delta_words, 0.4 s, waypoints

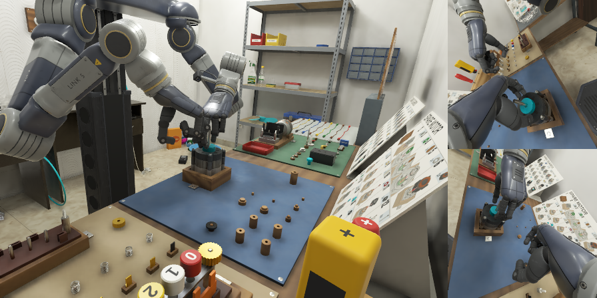R -79 179 547, 0 100 0, 92 0 38, 23, tips 16 21 106, 17 74 108, 6 44 74, -10 40 66, -21 39 60. L -30 210 696, 0 100 1, 38 -1 92, 48, tips 15 -15 124, 23 -78 126, 6 -78 125, -10 -40 66, -21 -39 60. Base. Camera 332, 2 32 95, 100 -6 0

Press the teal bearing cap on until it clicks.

R right 0 open 1t500500500i500501499m500500500r500500500l500500499 L down 8 open 1t500500500i500499500m500500500r500500501l500501500 B500500500
